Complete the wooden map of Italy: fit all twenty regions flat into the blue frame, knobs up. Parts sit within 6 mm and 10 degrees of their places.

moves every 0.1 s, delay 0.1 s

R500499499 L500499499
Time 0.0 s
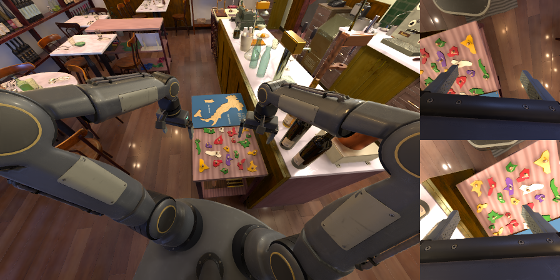C553 R549622342500600500404500527110e575537273 L468619345500600500404500527110e433533280

B498505500
B492516500
B485531500
B479543500
B476547500
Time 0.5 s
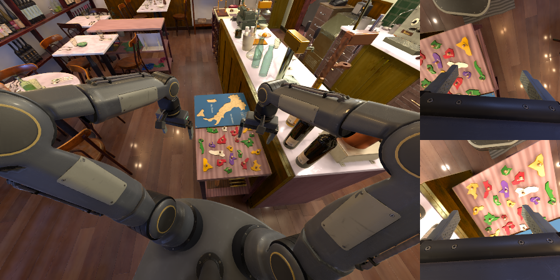C553 R548622342500600500404500528110e576537273 L467619345500600500404500528110e434534280

B478544500
B483534500
R504501500 B491520500
B497507499
B500504494
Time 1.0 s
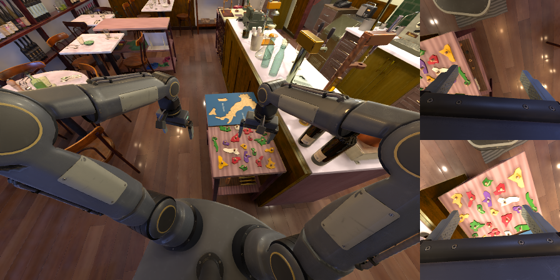C553 R550622342500600500404500527110e577537273 L468619345500600500404500527110e435533280

B500509487
B500516479
B499522472
B499527465
B499531459
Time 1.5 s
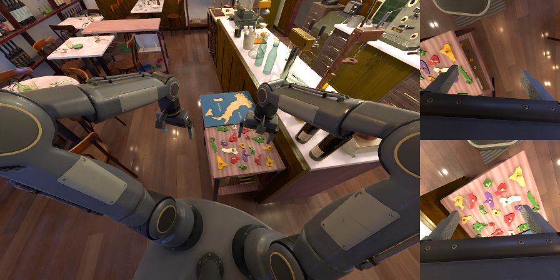C553 R549622342500600500404500527110e576537274 L467619345500600500404500527110e434534279

B500535453
B500540447
B500544441
B500549435
B500552431
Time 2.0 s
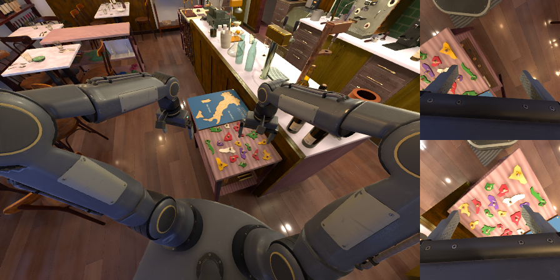C553 R549622342500600500404500528110e577537274 L468619345500600500404500527110e435534278

B500556426
B501558423
B501561420
B501564416
B501565413
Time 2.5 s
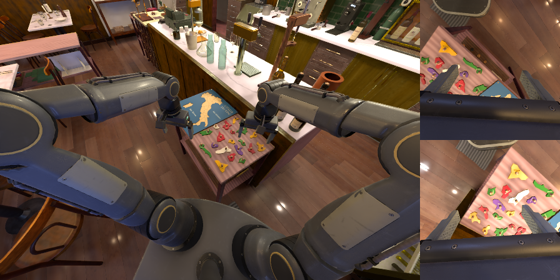C553 R549622342500600500404500528110e577537275 L468619345500600500404500527110e435534278

B502567410
B502567412
B502569409
B502570408
B502568410
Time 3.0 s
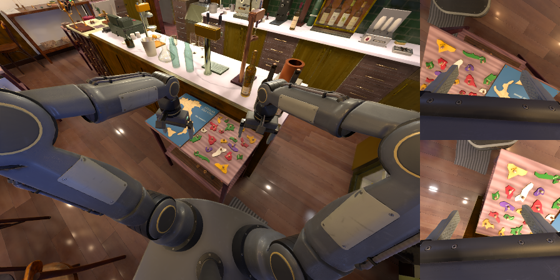C553 R549622342500600500404500528110e578537275 L468619345500600500404500527110e436534277

B502569409
B502566412
B501565414
B501562418
B501559422
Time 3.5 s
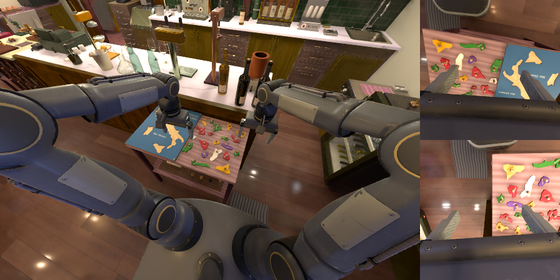C553 R549622342500600500404500528110e578537274 L468619345500600500404500528110e436533278

B501558423
B501554428
B500551433
B500547438
B500543443
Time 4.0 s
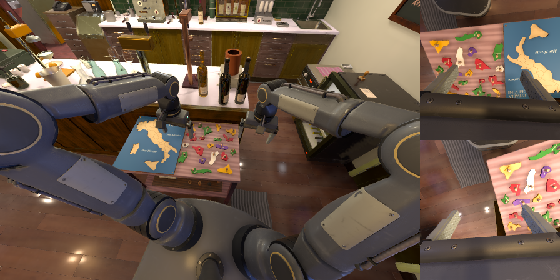C553 R549622342500600500404500528110e577537274 L468619345500600500404500527110e435533278

B500538450
B499533456
B499528462
B500524468
B500519476
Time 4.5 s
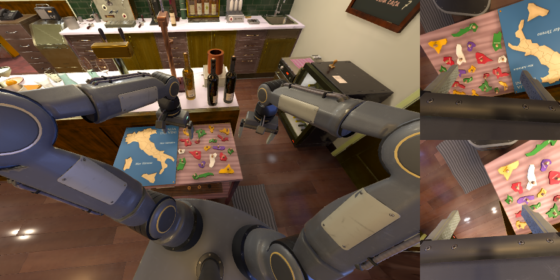C553 R549622342500600500404500528110e576537274 L468619345500600500404500527110e434533279

B500514482
B499508489
hold
hold
hold
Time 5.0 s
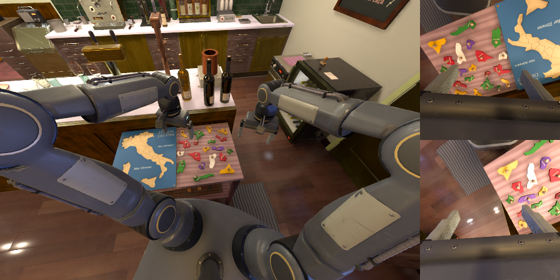C553 R549622342500600500404500528110e575537273 L468619345500600500404500527110e434533280

hold
hold
hold
R502499496 L500500502500499500460
R505499492 L500502507501499500460
R513499482 L500507518501497500460
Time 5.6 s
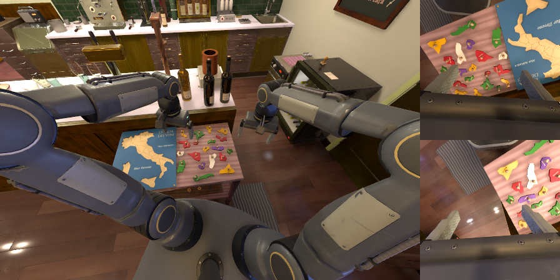C553 R549622342500600500404500527110e575537273 L468619345500600500404500527110e434534280

R521499471 L500513530500494500460
R530499460 L500523543500491500460
R535500453 L500531551500490500460
R538500449 L500537556501489500469
R539499447 L500541557501489500500
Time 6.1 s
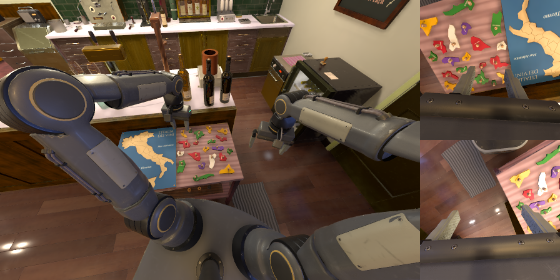C553 R560622326500600500404500527110e581534257 L467628363500600500401500516044e439536298

R539499447 L500544558501489500500
R539499446 L499547558501489500500
R538499447 L499549558501489500500
R538499447 L500551555501489500500
R538499448 L500552549501490500500
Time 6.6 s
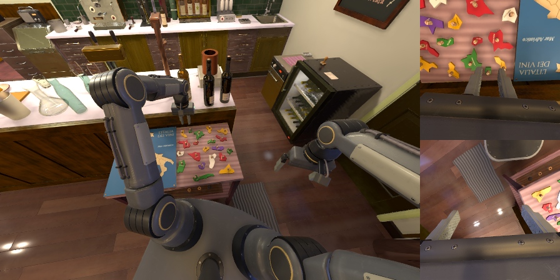C553 R580622300500600501404500528110e584534227 L467651392500600499400500497027e448553327

R537499449 L500552540501492500500
R533499455 L499547526501495500500
R526499463 L500538513
R517500476 L500523505502499500500
R509500487 L500512501
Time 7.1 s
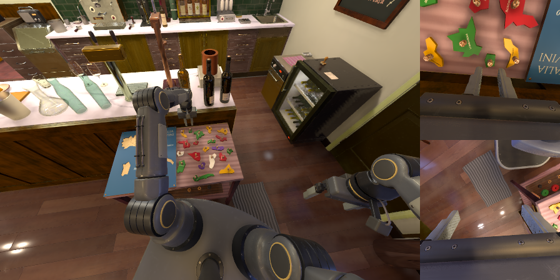C553 R597622277500600501404499527110e578539204 L467676409500600499401500485027e454576344

R504499495 L499504500
L499501499500500500500
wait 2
R500500499
hold
L500498498
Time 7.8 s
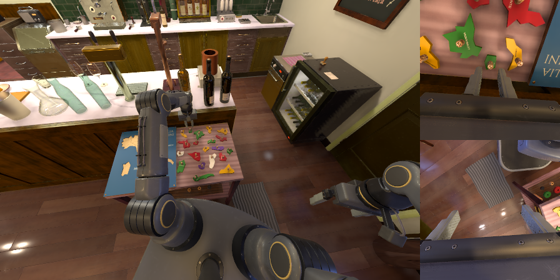C553 R600622274500600500404500528110e577540203 L467679410500600500401500485027e454578345

hold
hold
hold
L500502500
L500505500
L500509499
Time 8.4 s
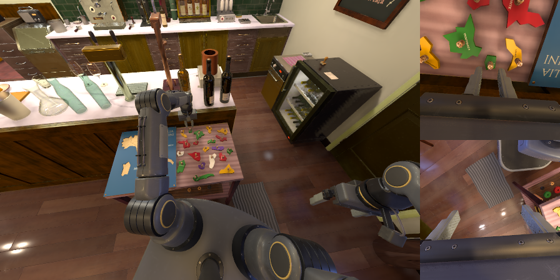C553 R600622274500600500404500528110e577540203 L467679410500600500401500485027e454578345

L499511499
L499512499
L499512500
L500510499
L500508499
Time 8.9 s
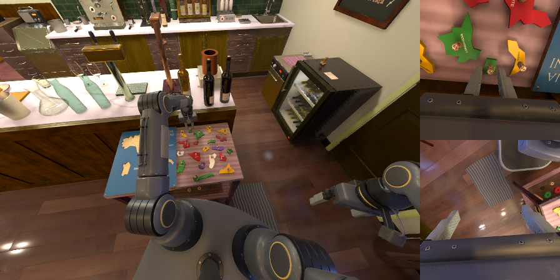C553 R600622274500600500404500528110e577540203 L467685410500600500401500485027e455581346

hold
hold
hold
L500499499500500500479
hold
hold
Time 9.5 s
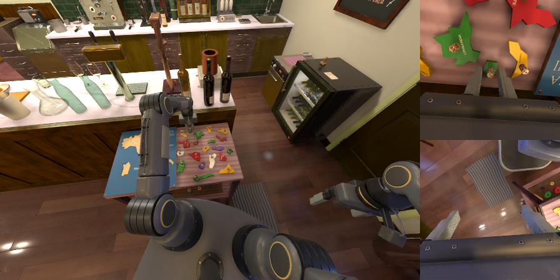C553 R600622274500600500404500528110e577540203 L467687410500600500401500485027e455583347

hold
hold
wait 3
L500493499
L499486499
L496477499500498499500
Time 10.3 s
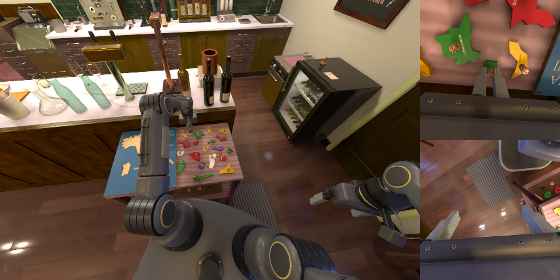C553 R600622274500600500404500528110e577540203 L467686410500600500401500485010e455582347

L490473498500496499500
L476475495500489500500
L461483492500483500500
L447492489499476500500
L436496487500471500500
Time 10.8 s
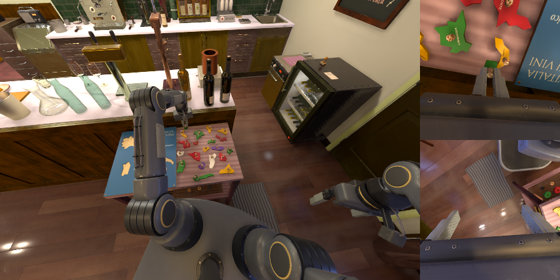C553 R599622274500600500404500528110e576540203 L458676408500600500404500472010e450574343

L431499486500469500500
L430500486500468500500
L431500486500468500500
L430499486500468500500
L430499486500468500500
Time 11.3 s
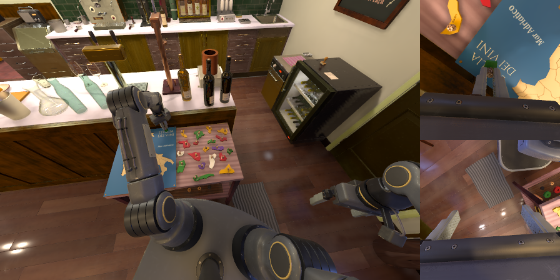C553 R600622274500600500404500528110e577540203 L424675402500600500433500426010e436572338

L431499486500469500500
L430499485500469501500
L431499485500469501500
L432500486500469500500
L434500487500470500500
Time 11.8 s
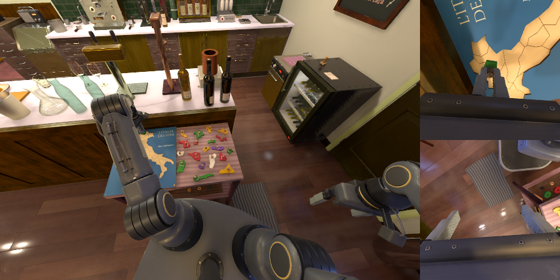C553 R600622274500600500404500528110e577540203 L389675394500600500483500402010e423578336

L441501488500473500500
L454503490500478501500
L470510493500486501500
L485515496501493501500
L495516499
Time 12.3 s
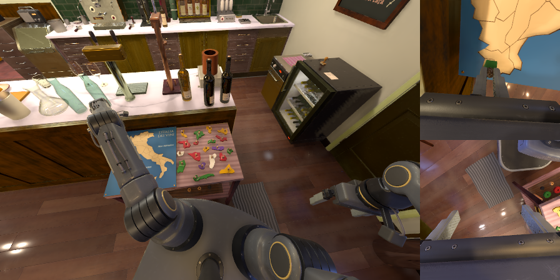C553 R600622274500600500404500528110e577540203 L362677389500600499525499403010e411593334

L499512499
L501506499500500500500
L501501499
hold
hold
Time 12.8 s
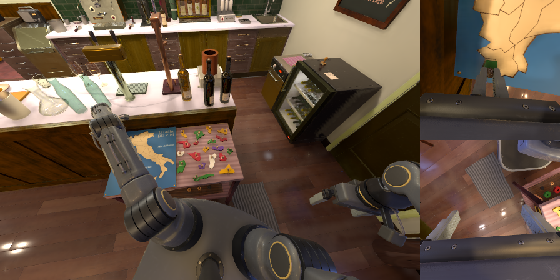C553 R600622274500600500404500528110e577540203 L361683389500600500527500404010e410597334

hold
hold
L501498500
hold
L501498499
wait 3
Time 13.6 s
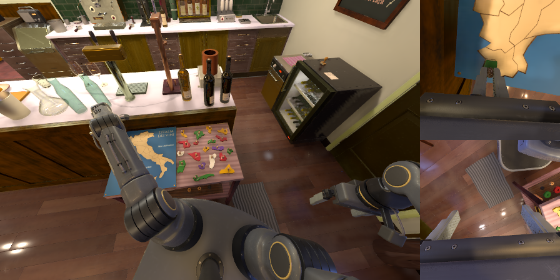C553 R600622274500600500404500528110e577540203 L361683389500600500527500404010e410596334

L500501499
L499503499
L500505499
L500504500
L500503500
L498501500
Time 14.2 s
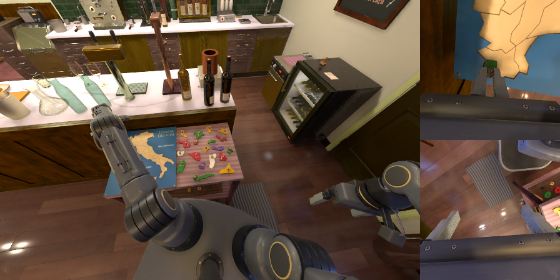C553 R600622274500600500404500528110e577540203 L361684389500600500527500404010e410598334

L499500500
hold
hold
L500499499500500500510
L500499499500500500509
hold
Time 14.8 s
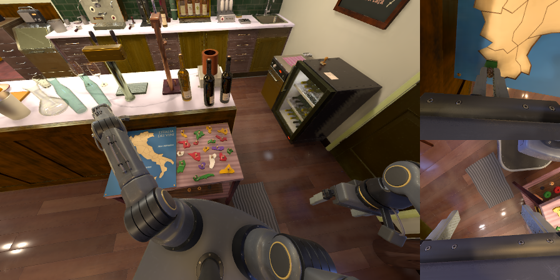C553 R600622274500600500404500528110e577540203 L360685390500600500527500404010e409600335

hold
hold
hold
L501496499
L501491499
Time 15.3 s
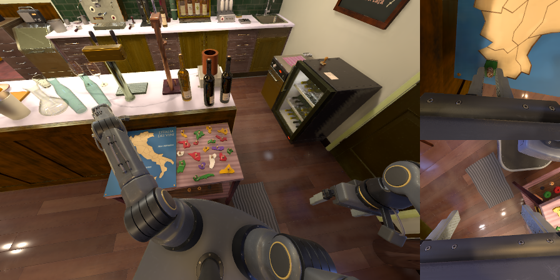C553 R600622274500600500404500528110e577540203 L360685389500600500527500404019e409600335

L502485499
L506481498
L517481498500502500508
L532487496500505500500
L548493495500507500500
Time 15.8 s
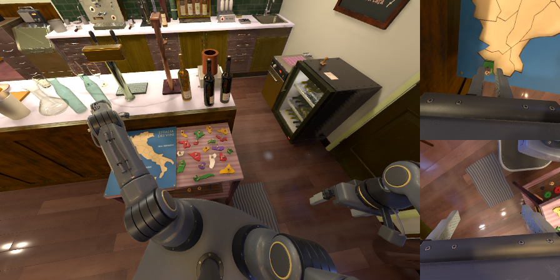C553 R600622274500600500404500528110e577540203 L365678389500600500526500403019e412592334

L561496493500509500500e526455496
L569497493500510500500
L572499492500510499500
L573499492500510499500
L571499492500510500500
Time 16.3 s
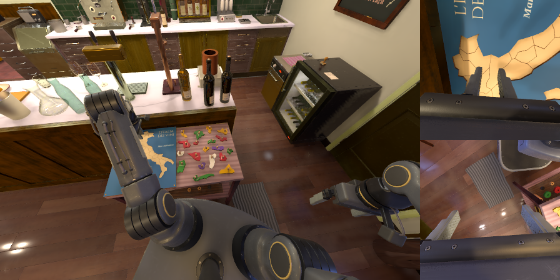C553 R600622274500600500404500528110e577540203 L397677386500600500509500400027e425571333

L571499492499511500500
L573499492499511500500
L572500492500510500500
L571499492500510499500
L569499493500510499500
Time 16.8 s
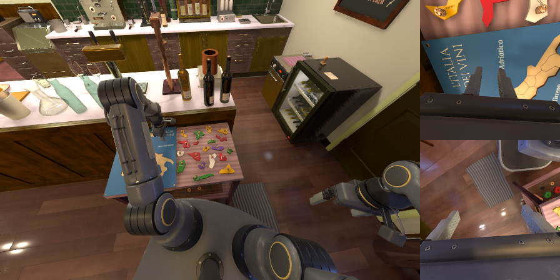C553 R600622274500600500404500528110e577540203 L433677383499600500491500400027e442560332

L565499493500509500500
L556503494500508500500
L541508495500506500500
L523511497500504499500
L510510498
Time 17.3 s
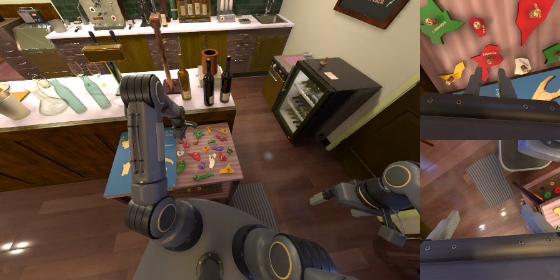C553 R600622274500600500404500528110e576540203 L461679380499600500477500403027e457558332

L502507499
hold
hold
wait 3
L499500500
hold
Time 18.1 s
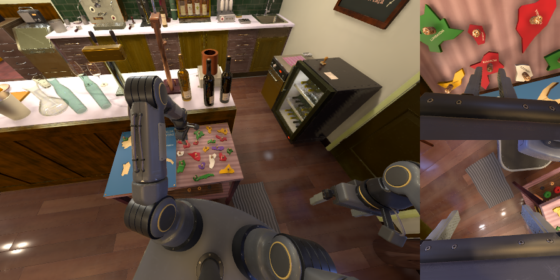C553 R600622274500600500404500528110e577540203 L462682380500600500476500403027e458560334

hold
hold
L499502499
L499505499
L500509499
L500510499
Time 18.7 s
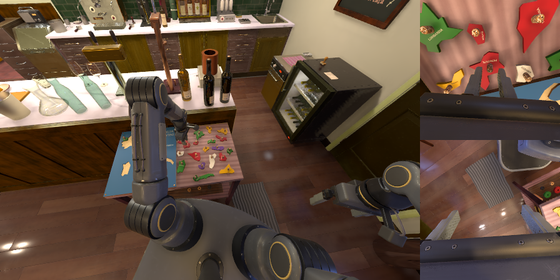C553 R600622274500600500404500528110e577540203 L462683380500600500476500403027e458561335

L500509499
L499507499
hold
hold
hold
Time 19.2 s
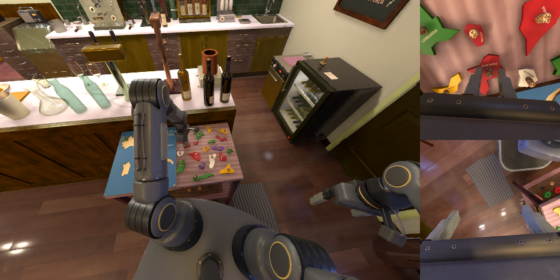C553 R600622274500600500404500528110e577540203 L462687380500600500476500403027e458563337

L500500499500500500479
hold
hold
L500499500
hold
hold
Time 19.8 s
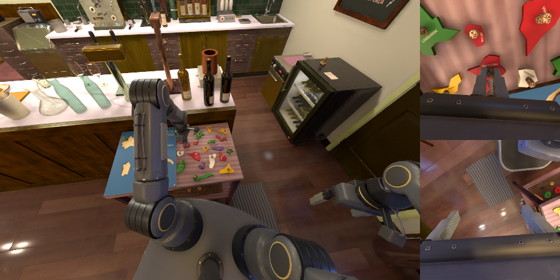C553 R600622274500600500404500528110e577540203 L462687380500600500476500403010e458563337

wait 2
L499493499
L499486499
L496477499500501500500
L492474499500503500500e489485488
L479476500500509500500
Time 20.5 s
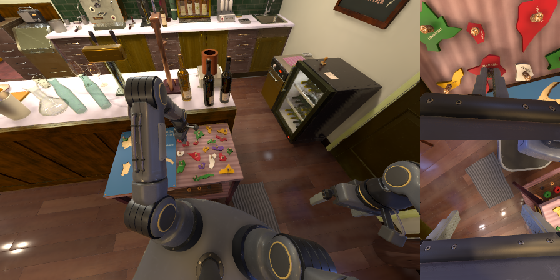C553 R600622274500600500404500528110e577540203 L461681380500600500475500403010e458560334

L464484501500515500500
L449492501500521500500
L441497501500524500500
L436499500500526500500
L436499501500526500500
